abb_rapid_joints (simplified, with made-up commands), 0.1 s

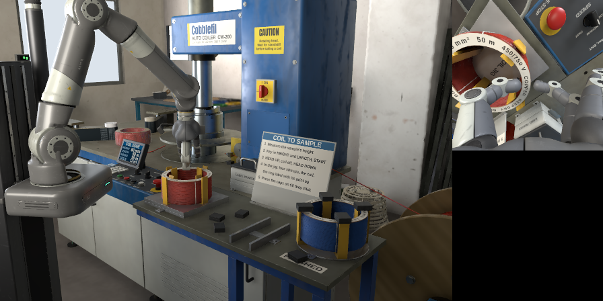R joints -45 13 -1 120 -12 54 -71, 372 317 104, -1 3 -100, -16 99 3, 22, tips 0 -24 158, 30 122 160, 0 21 160, -30 125 157. Torso joints 665. Base. Camera 712 -1057 496, -14 96 -23, 99 14 -1
MoveAbsJ [-45.4,12.7,-1.1,119.9,-12.0,54.3,-70.6], v10, fine, tool0;
g_MoveTo 21.7;
Set_thumb [0.0,-23.8,158.1];
Set_index [30.3,121.7,159.7];
Set_middle [0.0,21.2,160.5];
Set_ring [-30.3,125.0,156.8];
Set_torso [664.5];
Set_base [0.0,0.0,0.0];

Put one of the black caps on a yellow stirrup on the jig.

MoveAbsJ [-44.9,10.8,-1.1,118.9,-13.1,57.8,-72.0], v100, fine, tool0;
g_MoveTo 21.3;
Set_thumb [0.0,-24.0,158.0];
Set_index [30.3,125.3,156.1];
Set_middle [0.0,22.0,160.6];
Set_ring [-30.3,124.9,157.5];
